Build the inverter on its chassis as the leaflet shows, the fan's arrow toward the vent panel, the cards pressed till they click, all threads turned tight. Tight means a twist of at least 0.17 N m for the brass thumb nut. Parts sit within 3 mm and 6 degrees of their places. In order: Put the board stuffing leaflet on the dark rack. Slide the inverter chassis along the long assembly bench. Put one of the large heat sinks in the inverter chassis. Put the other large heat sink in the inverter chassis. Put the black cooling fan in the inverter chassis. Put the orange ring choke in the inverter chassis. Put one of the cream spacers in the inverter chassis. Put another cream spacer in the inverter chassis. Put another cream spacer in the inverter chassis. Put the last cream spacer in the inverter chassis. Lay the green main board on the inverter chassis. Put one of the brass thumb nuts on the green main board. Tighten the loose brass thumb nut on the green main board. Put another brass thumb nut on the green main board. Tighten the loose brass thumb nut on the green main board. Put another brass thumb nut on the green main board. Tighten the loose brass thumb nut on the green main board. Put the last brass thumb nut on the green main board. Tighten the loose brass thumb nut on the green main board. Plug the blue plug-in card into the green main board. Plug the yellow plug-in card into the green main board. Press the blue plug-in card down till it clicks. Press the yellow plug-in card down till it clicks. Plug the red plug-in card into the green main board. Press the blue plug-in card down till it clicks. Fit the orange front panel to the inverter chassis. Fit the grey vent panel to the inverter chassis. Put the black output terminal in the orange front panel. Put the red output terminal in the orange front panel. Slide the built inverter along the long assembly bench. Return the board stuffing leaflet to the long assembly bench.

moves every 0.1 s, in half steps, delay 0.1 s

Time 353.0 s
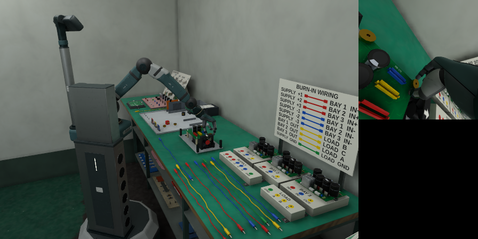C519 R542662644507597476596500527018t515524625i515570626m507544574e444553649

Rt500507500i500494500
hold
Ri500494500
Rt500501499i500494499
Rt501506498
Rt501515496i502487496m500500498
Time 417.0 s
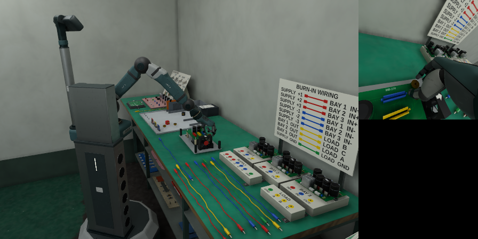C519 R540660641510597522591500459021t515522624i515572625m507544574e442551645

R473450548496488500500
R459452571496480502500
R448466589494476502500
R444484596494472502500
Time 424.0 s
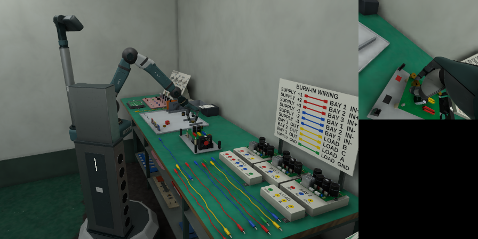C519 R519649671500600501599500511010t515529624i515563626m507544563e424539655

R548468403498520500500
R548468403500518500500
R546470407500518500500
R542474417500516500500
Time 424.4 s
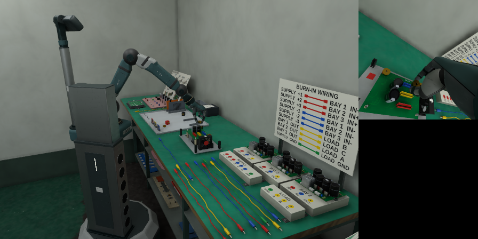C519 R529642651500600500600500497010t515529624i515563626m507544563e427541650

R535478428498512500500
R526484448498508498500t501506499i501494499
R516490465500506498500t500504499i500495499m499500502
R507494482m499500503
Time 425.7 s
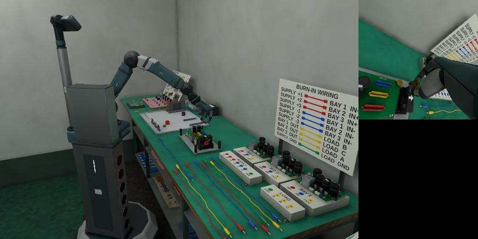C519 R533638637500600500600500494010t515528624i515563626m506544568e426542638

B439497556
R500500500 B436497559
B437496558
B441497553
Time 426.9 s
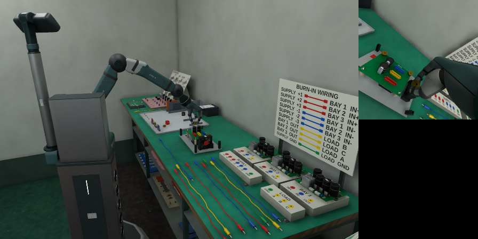C519 R518638636500600500597500525010t515528624i515563626m506544568e416542606

R500502500 B500500500
R500518500
R500536498
R500554496
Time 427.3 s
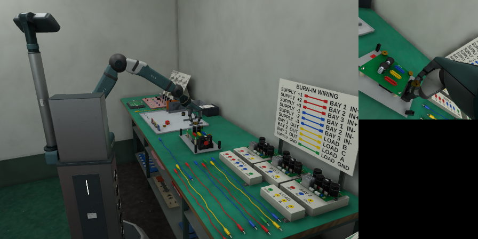C519 R518639635500600500597500525010t515528624i515563626m506544568e417543606

R500564496
R500562496
R500552498
R500536498
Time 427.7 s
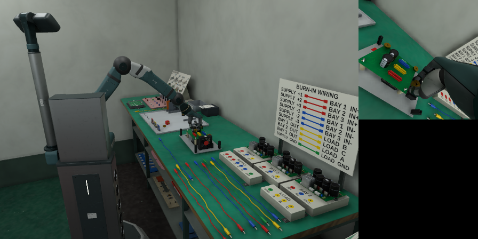C519 R518651635500600500597500524010t515528624i515563626m506544568e422546607

R500522498
R500512498
hold
hold
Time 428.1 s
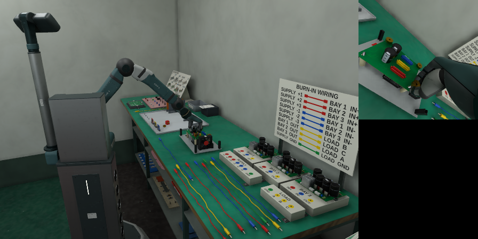C519 R519657634500600500597500524010t515528624i515563626m506544568e425549607

hold
hold
R500500500500500502500
hold
hold
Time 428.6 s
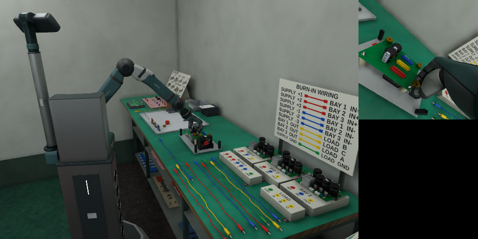C519 R519657634500600500597500524010t515528624i515563626m506544568e425549607

R498502504
R496506506
R496506504500500498500
hold
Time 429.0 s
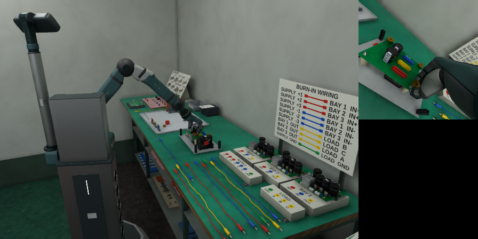C519 R518658635500600500597500524010t515528624i515563626m506544568e425549608

R498506500
R500510500500500500500
R500512500
R500508500
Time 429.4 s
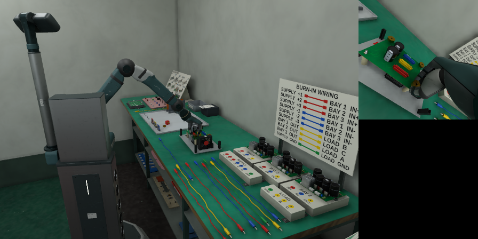C519 R518659635500600500597500524010t515528624i515563626m506544568e426549608

R500506500
hold
hold
hold
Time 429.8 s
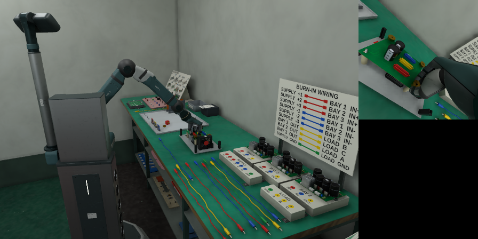C519 R518660635500600500597500524010t515529624i515563626m506544568e426550608

R498502500
R500504500
R500504500
hold
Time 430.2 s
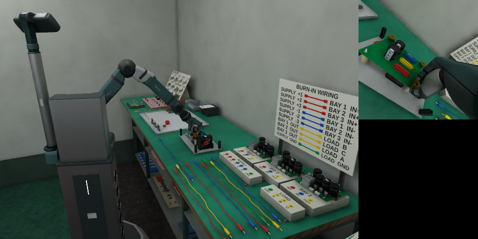C519 R518661635500600500597500524010t515528624i515563626m506544568e427550608

hold
Rt500502500i501497499
Rt500499500i500499500
Rt500498500i500502500
Rt500496500i499504500
Rt500494500i500508500m500500502
Rt500496500i500507499
R500500500t500499500i500504499m500500502
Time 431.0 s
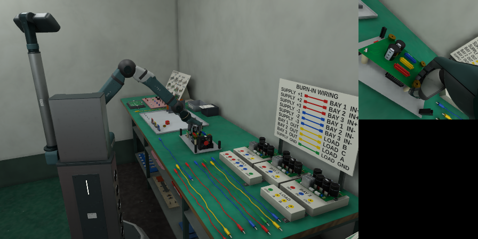C519 R518661635500600500597500524019t515523624i515570626m506544569e427550608

Ri500500499m500500502
Ri500499500m500500502
Rm500500502
Rm500500502
Rm500500502
Rm500500502
hold
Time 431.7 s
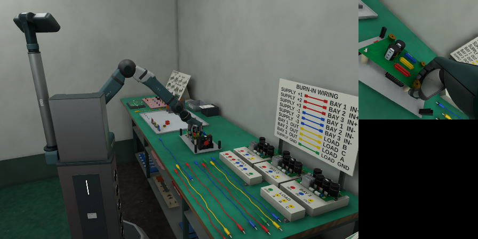C519 R518661635500600500597500524018t515524624i515571625m506544573e427550608

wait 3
R504498498
R510496501
R513498515500498500500
R516500529500496500500
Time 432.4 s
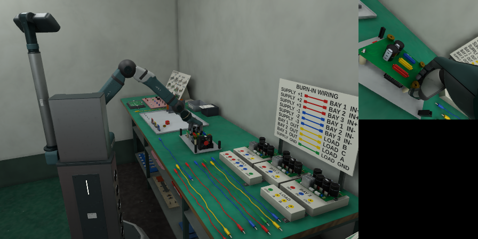C519 R519661635500600500597500524019t515523624i515571625m506544574e427551608

R526500528
R537500516
R540500497500502500500t500505499
R534500476500506500500t498506499
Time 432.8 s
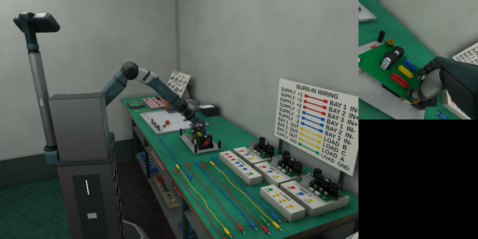C519 R525661640500600500597500526022t517520625i515571625m506544574e430554610

R516500463500506500500t496505499
R495500460500506500500t494502500
R474502468t494499500
R459502481t495496501
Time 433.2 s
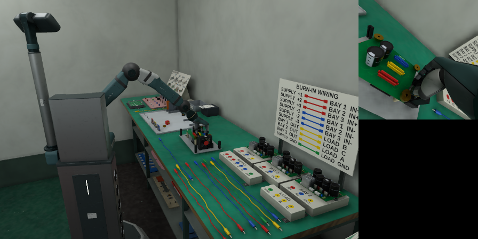C519 R526660633500600500598500521011t515531623i515571625m506544574e431554607

R458502503500498500500t497493501
R464502522500494500500t500491501
R484502535500492500500t504492501
R503502538500494500500t507495501
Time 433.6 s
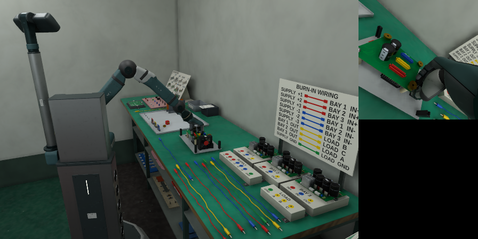C519 R520661635500600500597500524019t508523624i515570625m506544574e428551608

R524500532500496500500t507500501
R537500516
R538500495500502500500t502505500
R534500476500506500500t500507499
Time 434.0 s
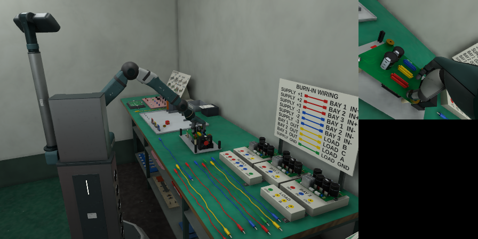C519 R525661640500600500596500526025t518517625i515570625m506544574e430554610

R514500465500508500500t496507499
R495502460500506500500t492505499
R472502468t491500500
R459504481t492496501
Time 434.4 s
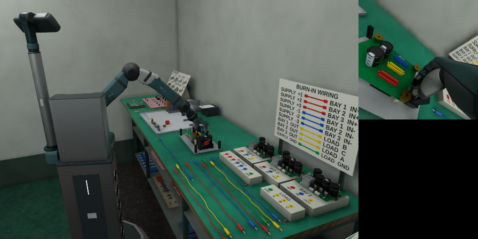C519 R527660633500600500598500522012t518530623i515570625m506544574e432555608

R456504503500498500500t495492501
R462504522500494500500t499490502
R484502535500492500500t503491501
R503500538500494500500t506495501
